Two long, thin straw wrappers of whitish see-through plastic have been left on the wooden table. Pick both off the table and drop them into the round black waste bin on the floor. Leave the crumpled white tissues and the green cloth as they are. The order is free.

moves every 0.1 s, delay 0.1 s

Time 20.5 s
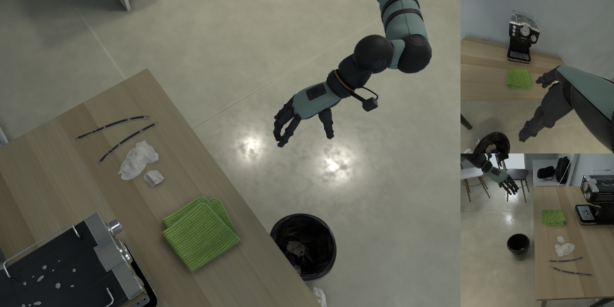C566 R545732359499596471401495485096t515488623i526605624m505606625r484606622l460602603e596699444

hold
Rm500498500
Rm500481499r501490501l500498501
Rm500456485r504458494l505476507
Rm500445462r505437467l511447495
Ri500499500m500458456r504449447l512440467
Rm500482469r501477457l507461453
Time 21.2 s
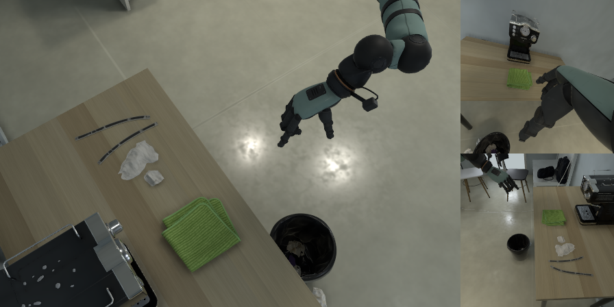C566 R545732359499596471401495485074t515488623i526605625m505548591r489543591l471549598e596699444

Rr500496479l502489465
Ri500501500m500499494r500499493l499501485
Rm500500495r500500495l500501494
B501503496
Rr500501498 B502509485
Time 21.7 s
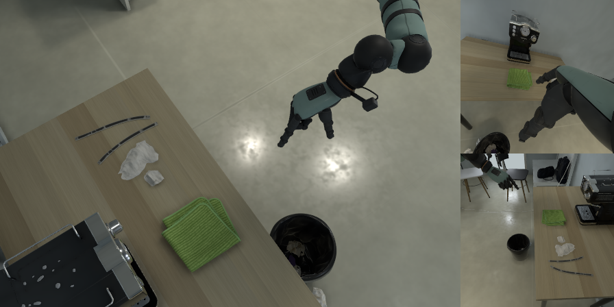C566 R545732360499596472401495486072t515488623i526605624m505544575r489540567l473537560e596699443

B505518470
B507526456
B509533445
B511538437
B512540432
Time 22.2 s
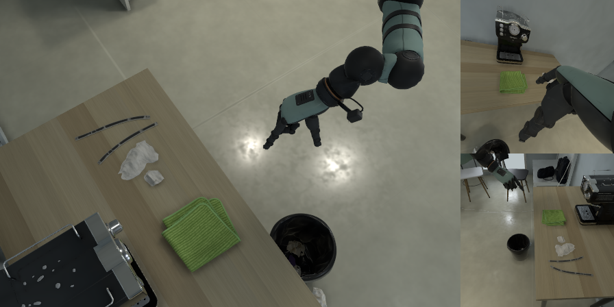C566 R536732356495596472400495501072t515488623i526605625m505544574r489540566l473537560e599699433

B513541430
B512540432
B511536438
B509531448
B507524459
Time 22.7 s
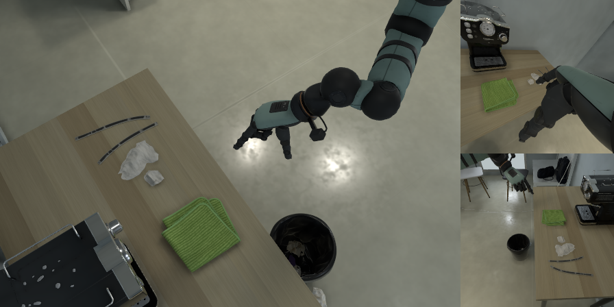C566 R518732352488596474404495528072t515488623i526605625m505544574r489540566l473537560e599699407

B505516472
B502508487
hold
hold
hold
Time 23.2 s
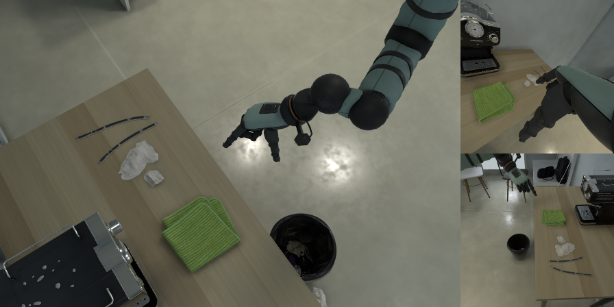C566 R514732352486596475406495533072t515488623i526605625m505544574r489540566l473537560e598699402

hold
hold
R499500500
R497499499
R494497498499500501500
R489495497498501502500
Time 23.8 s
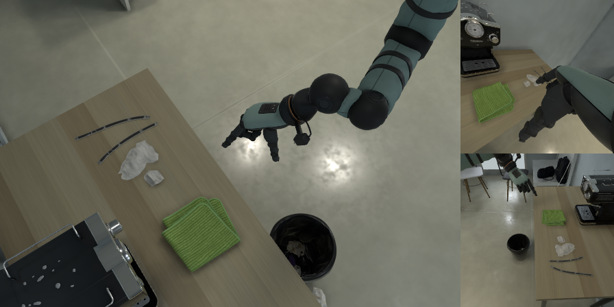C566 R513731351486596474406494533072t515488623i526605625m505544574r489540566l473537560e598699402

R485494497498501502500
R481493495498501503500
R478492496497501503500
R475489496496501504500
R471487495496501505500
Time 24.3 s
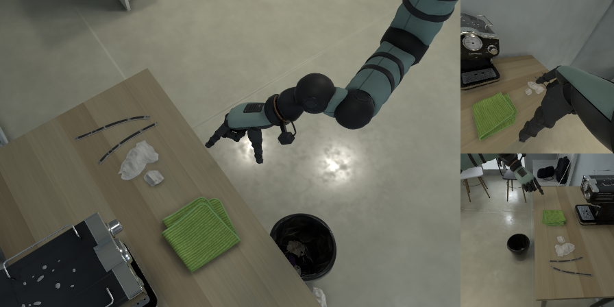C566 R501726349480593470407491535072t515488623i526605625m505544574r489540566l473537560e595698399

R469487496496501505500
R465485497495501505500
R463484498495500505500
R462483499495500505500
R461482502494501505500
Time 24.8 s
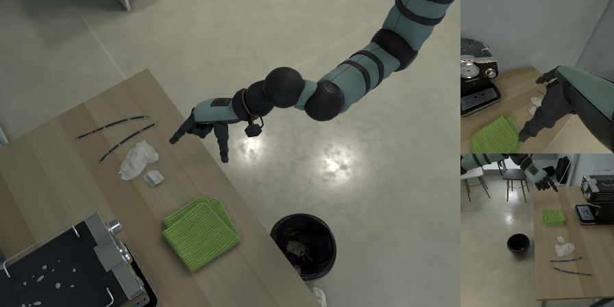C566 R484719347472589463408487537072t515488623i526605625m505544574r489540566l473537560e589697396

R460481504494501505500
R460481507495500504500
R461481509495500504500
R462481512494500504500
R463482515494499503500
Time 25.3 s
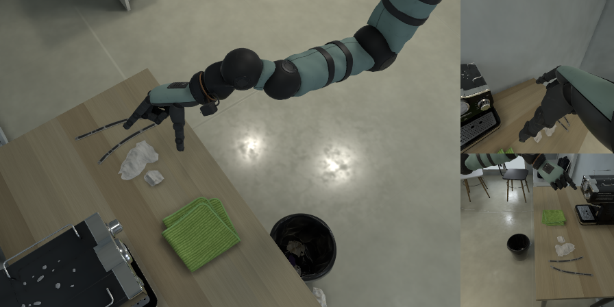C566 R459707350465581453409484539072t515488623i526605625m505544574r489540566l473537560e575694394

R465483518495499503500
R468483521495500502500
R471484523495499501500
R472486526496499501500
R476488528496499500500
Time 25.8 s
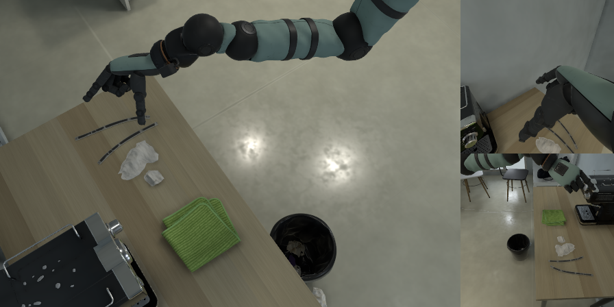C566 R441698362464576446409485539072t515488623i526605625m505544574r489540566l473537560e562690399

R481489529496499499500
R484490531497499499500
R487492531497499498500
R489493532497500498500
R492494532498500498500
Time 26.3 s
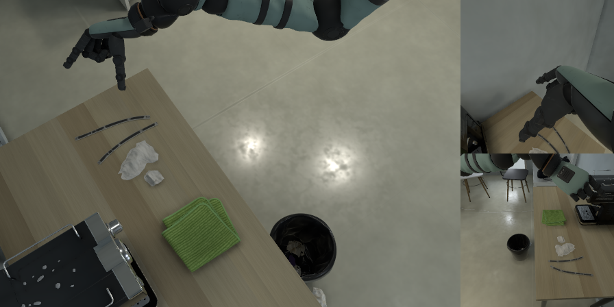C566 R432693377466573441409489539072t515488623i526605625m505544574r489540566l473537560e554686407

R495495530498499497500
R497496529498499497500
R499497528499500497500
R501499525499500497500
R501498522499500497500
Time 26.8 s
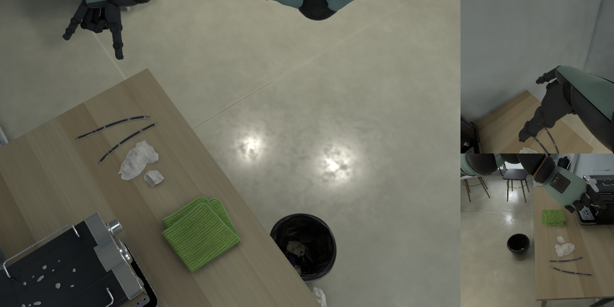C566 R431691395471573438408496539072t515488623i526605625m505544574r489540566l473537560e547681418

R502499520499500497500
R502499516499500498500
R502499513
R502499509500500499500
R501500505
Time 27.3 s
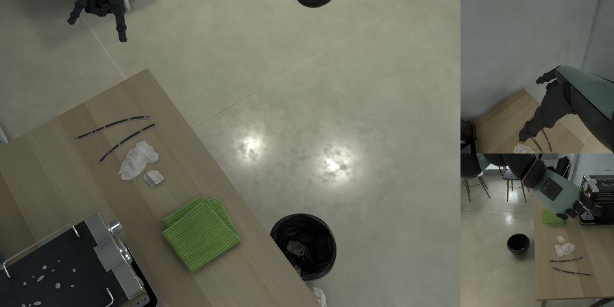C566 R432690403473573437408499539072t515488623i526605625m505544574r489540566l473537560e545679423

hold
hold
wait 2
R500503500e499503500
R500507500e499507500
R500511500e500511500
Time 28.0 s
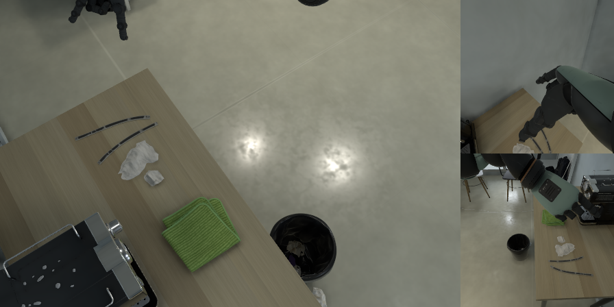C566 R432691403473573437408500539072t515488623i526605625m505544574r489540566l473537560e545679424

R500514500e500514500
R500518500e500518500
R500522500e500520500
R500525500e501521499
R500523500e501521500
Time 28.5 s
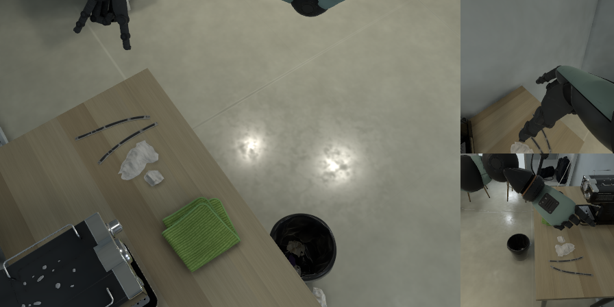C566 R432700403473573437408500539072t515488623i526605625m505544574r489540566l473537560e545687424

R500521500e500521500
R500521500e500521500
R500521500e500520500
R500519500e500519500
R500518500e500519500
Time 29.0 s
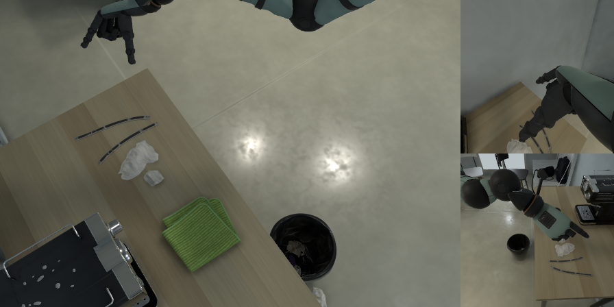C566 R432713403473573437408500539072t515488623i526605625m505544574r489540566l473537560e546699423

R500519500e500519500
R500519500e500519500
R500518500e499519500
R500520500e500520500
R500520500e500520500
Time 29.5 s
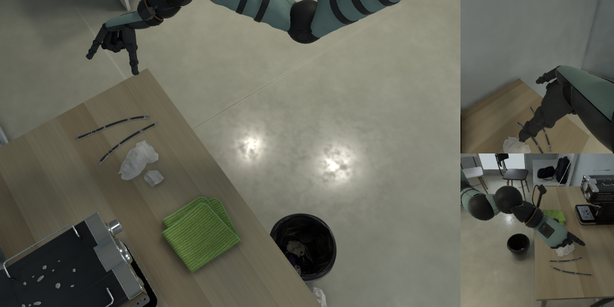C566 R432725403473573437408500539072t515488623i526605625m505544574r489540566l473537560e546712424

R501519500e499519500
R500520500e500520500
R500520500e500520500
R500519499e499519500
R500520500e500519500
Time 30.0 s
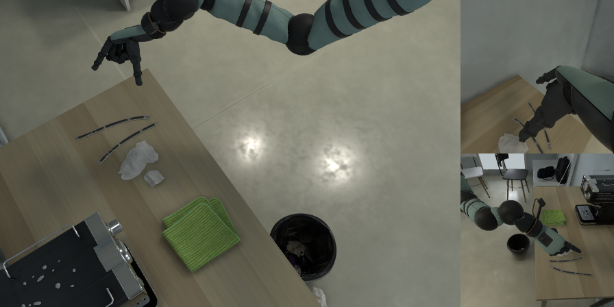C566 R432736403473573437408500539072t515488623i526605625m505544574r489540566l473537560e546724423

R500520500e500519500
R500518500e499519501
R500518500e499520501
R500520500e500520500
R500520500e500519500
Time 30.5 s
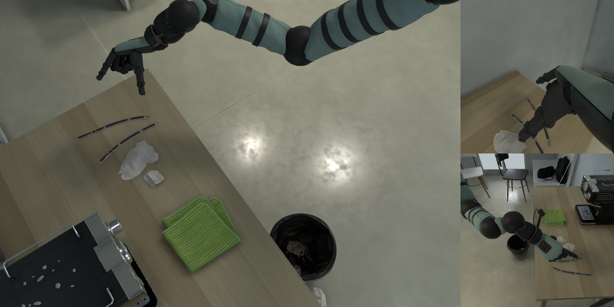C566 R432746403473573437408500539072t515488623i526605625m505544574r489540566l473537560e546732424

R500519500e500519500
R500520500e500519500
R500519500e500519500
R500519500e500519500
R500518500e499519501
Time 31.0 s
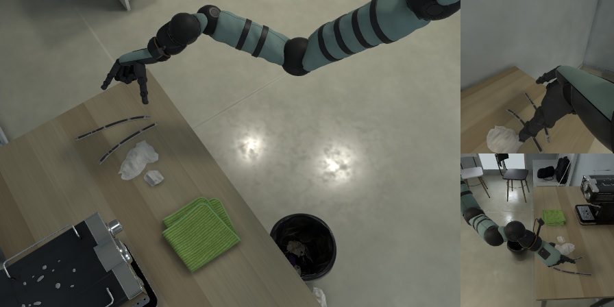C566 R432758403473573437408500539072t515488623i526605625m505544574r489540566l473537560e546745423

R500519500e499520501
R500519500e499520501
R500517500e498519501
R500512500e498516501
R500508500e499510501
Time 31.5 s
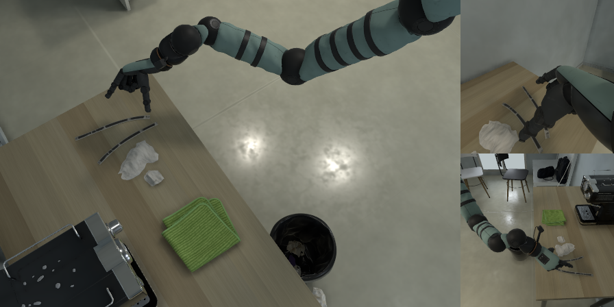C566 R432768403473573437408500539072t515488623i526605625m505544574r489540566l473537560e545756424

R500505500e500504500
hold
hold
hold
R497496502504499499500t500501500i500498500
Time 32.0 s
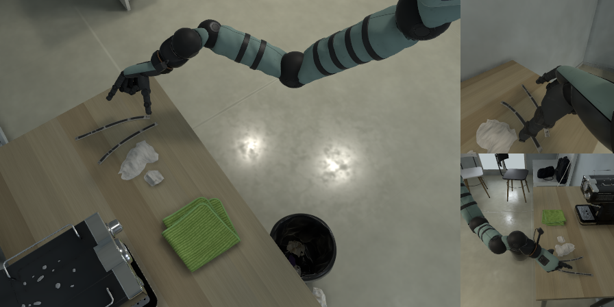C566 R432769403473573437408500539072t515488623i526605625m505544574r489540566l473537560e545757424

R494490504508498499500t500504501i500495501
R489483506512497499500t500508501i499493501
R487480507516497498500t500510501i499491501
R481478509517497498500t500511500i499490500
R475481511516496498500t500510497i499489496
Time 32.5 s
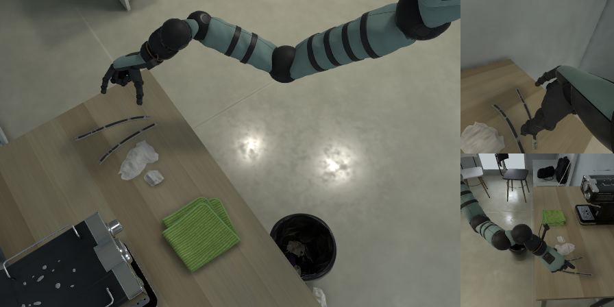C566 R425761408478587456406493533055t515499624i525593626m505544574r489540566l473537560e535748423

R471491510514498498500t500511491i499490491
R469503508512501498500t500511487i499490487
R474513505510503496500t500510487i499491488
R484519501508506494500t500510492i499491493
R492523498508507493500t500510497i499490497
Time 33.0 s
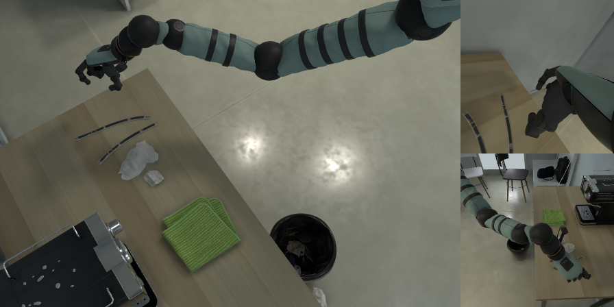C566 R412762412484595474406493532031t515515610i524577611m505544574r489540566l473537560e526739418

R498527494507508493500t500510499i499490499
R502528492507510493500t500505499i499494499
R507529490508512493500t500502500i500496500
R514528486508514494500
R519528485507515495500i500499500
